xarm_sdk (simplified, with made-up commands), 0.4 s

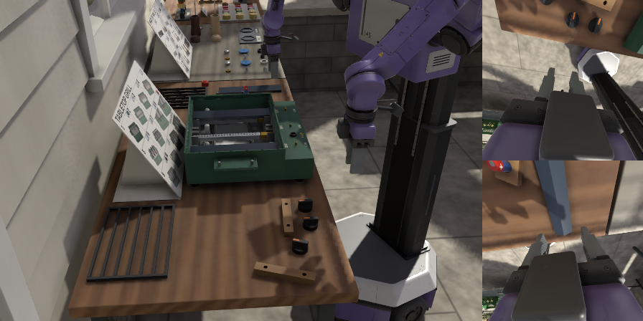R 216 -495 81, -4 1 -100, -37 -93 1, 70. L 477 351 197, 0 0 -100, -39 -92 0, 32. Base. Camera 1127 1092 814, -36 -76 -53, -90 44 -2
right.set_servo_cartesian([216.1, -495.4, 81.2, 179.6, 2.4, -21.6])
right.set_gripper_position(629)
left.set_servo_cartesian([476.8, 351.3, 196.8, 179.9, 0.0, -23.2])
left.set_gripper_position(285)
base.move(0.0, 0.0, 0.0)

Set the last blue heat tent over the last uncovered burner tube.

right.set_servo_cartesian([239.6, -504.6, 31.0, 180.0, 14.1, -21.6])
left.set_servo_cartesian([477.6, 350.8, 196.7, 179.9, 0.1, -23.2])
base.move(-0.3, 0.0, 0.0)
